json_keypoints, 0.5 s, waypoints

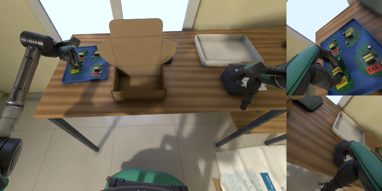R 429 -272 909, -1 0 -100, 100 0 -1, 96, tips 15 -12 123, 21 106 124, 4 106 125, -13 107 122, -28 104 102. L 583 385 838, 3 1 -100, -97 -26 -3, 21, tips 16 -28 124, 24 -64 125, 7 -64 125, -10 -40 61, -21 -39 55. Base. Head 6 47. Camera 140 8 1264, 56 7 -82, 10 -99 -1
{"right": {"points": [430.3, -272.0, 1028.7, 370.8, -272.4, 909.5, 486.8, -272.3, 908.0], "thumb": [15.0, -12.1, 123.0], "index": [21.1, 105.7, 124.2], "middle": [4.0, 106.4, 125.3], "ring": [-12.5, 106.8, 121.6], "little": [-28.2, 104.4, 102.2]}, "left": {"points": [579.2, 384.3, 957.5, 562.8, 380.0, 836.9, 602.4, 390.5, 838.1], "thumb": [15.7, -28.0, 124.1], "index": [23.9, -64.1, 124.9], "middle": [6.9, -63.8, 125.4], "ring": [-9.8, -39.9, 61.0], "little": [-20.8, -39.3, 55.2]}, "base": [0.0, 0.0, 0.000], "head": [0.101, 0.821]}

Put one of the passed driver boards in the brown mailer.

{"right": {"thumb": [14.9, -12.0, 123.1], "index": [21.1, 105.6, 124.2], "middle": [3.9, 106.3, 125.3], "ring": [-12.6, 106.7, 121.6], "little": [-28.2, 104.3, 102.2]}, "left": {"points": [556.6, 347.9, 969.3, 540.4, 343.7, 848.8, 579.4, 354.1, 849.9], "thumb": [15.7, -28.7, 124.2], "index": [24.0, -64.3, 124.3], "middle": [7.5, -63.8, 125.4], "ring": [-9.7, -39.8, 61.3], "little": [-21.2, -39.3, 54.9]}, "base": [0.1, 0.0, 0.000]}
